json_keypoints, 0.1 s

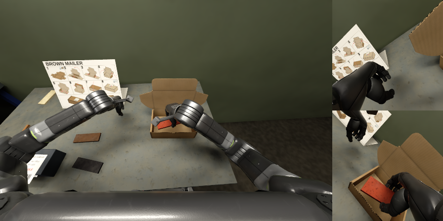R 369 -23 142, 0 0 -100, 96 29 0, 45, tips 15 17 124, 21 76 125, 4 77 125, -13 77 122, -27 74 109. L 449 253 111, -1 0 -100, -97 -23 0, 29, tips 15 -25 124, 21 -69 126, 4 -69 125, -12 -69 122, -27 -72 110. Base. Head 0 52. Camera 79 1 617, 59 0 -80, 0 -100 0
{"right": {"points": [368.5, -23.4, 261.9, 337.6, -32.6, 141.9, 399.5, -13.8, 141.9], "thumb": [14.7, 17.1, 124.4], "index": [21.3, 76.5, 125.5], "middle": [4.3, 77.1, 125.2], "ring": [-12.6, 76.7, 121.6], "little": [-27.5, 73.9, 108.9]}, "left": {"points": [450.0, 252.9, 231.1, 425.3, 247.8, 111.2, 473.4, 259.0, 111.0], "thumb": [14.6, -24.8, 124.1], "index": [20.9, -69.3, 125.9], "middle": [4.2, -69.1, 124.9], "ring": [-12.3, -69.0, 121.6], "little": [-27.3, -71.8, 109.5]}, "base": [0.0, 0.0, 0.000], "head": [0.000, 0.908]}

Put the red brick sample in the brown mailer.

{"right": {"points": [380.1, -34.3, 255.1, 355.5, -37.2, 135.1, 404.7, -31.2, 135.1], "thumb": [14.9, 40.4, 119.3], "index": [20.7, 62.7, 122.6], "middle": [3.9, 70.4, 123.2], "ring": [-12.7, 72.7, 121.4], "little": [-27.5, 73.7, 108.9]}, "left": {"points": [450.0, 252.8, 231.1, 425.2, 247.7, 111.2, 473.5, 259.0, 111.0], "thumb": [14.7, -24.0, 124.5], "index": [21.0, -69.8, 125.2]}, "head": [-0.002, 0.907]}
